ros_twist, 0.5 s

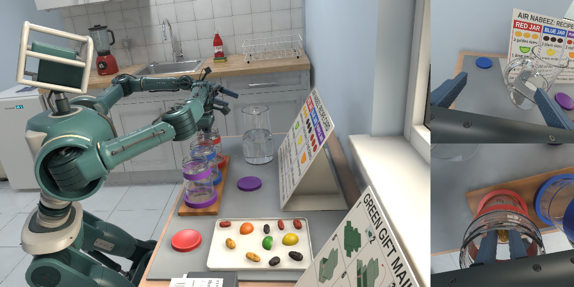R 476 90 113, 0 0 -100, -38 -93 0, 18. L 619 253 216, 74 -56 -36, -60 -80 0, 110. Base. Camera 265 -1125 637, 17 90 -39, 96 -24 -12

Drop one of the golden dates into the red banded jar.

right_twist: {linear: {x: 0.000, y: 0.000, z: 0.000}, angular: {x: 0.00, y: 0.00, z: 0.00}}
right_gripper: {position: 0.033}
left_twist: {linear: {x: 0.000, y: 0.000, z: 0.000}, angular: {x: 0.00, y: 0.00, z: 0.00}}
left_gripper: {position: 0.110}
cmd_vel: {linear: {x: 0.000, y: 0.000}, angular: {z: 0.000}}
